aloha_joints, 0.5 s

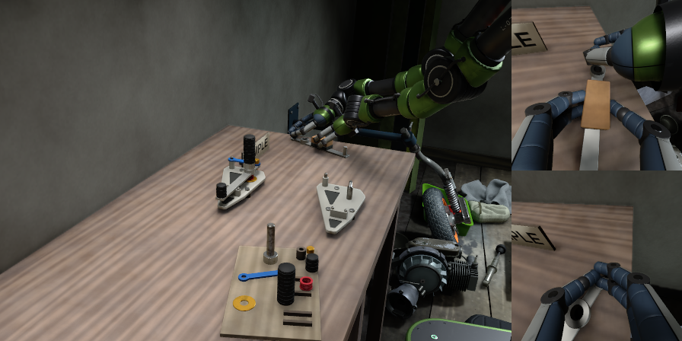R joints 30 22 49 67 -77 10, 676 -366 26, 81 12 -57, 15 -99 0, 0, tips 0 -4 144, 12 5 146, -12 4 145. L joints -46 33 36 63 -30 44, 569 -310 29, 64 -35 -68, -48 -88 0, 28, tips 0 22 145, 12 -22 146, -12 -23 146. Torso joints 690. Base. Camera 396 1188 596, 24 -88 -41, -97 -26 0
[-0.800, 0.581, 0.626, 1.093, -0.532, 0.764, 0.22, 0.000, 0.022, 0.145, 0.012, -0.022, 0.146, -0.012, -0.023, 0.146, 0.517, 0.388, 0.859, 1.162, -1.338, 0.166, 0.00, 0.000, -0.004, 0.144, 0.012, 0.005, 0.146, -0.012, 0.004, 0.145, 0.690, 0.000, 0.000, 0.000]

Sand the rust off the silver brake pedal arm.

[-0.794, 0.617, 0.568, 1.124, -0.531, 0.730, 0.11, 0.000, -0.001, 0.135, 0.012, -0.002, 0.139, -0.012, -0.002, 0.139, 0.516, 0.387, 0.862, 1.160, -1.342, 0.175, 0.00, 0.000, -0.003, 0.143, 0.012, 0.004, 0.146, -0.012, 0.005, 0.146, 0.689, 0.000, 0.000, 0.000]
